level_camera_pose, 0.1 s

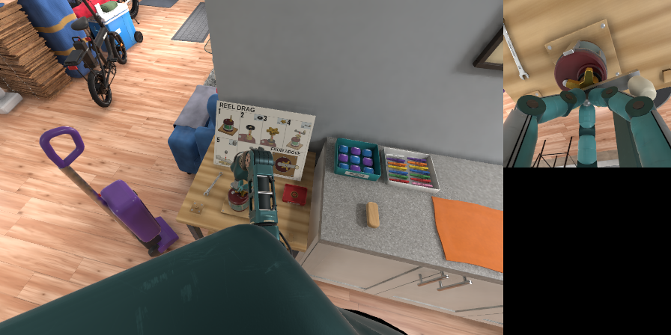R -34 739 454, -11 99 -1, 42 4 -91, 6, tips 0 -11 152, 9 5 152, -10 6 152. Base. Head 66 54. Camera 898, 0 81 59, 100 0 0
R492685364489599499542504409006t500500500i500500500m500500500 B500500500 E500500

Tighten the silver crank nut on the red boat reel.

R492685364489599499543504410000t500502499i497498498m504497498
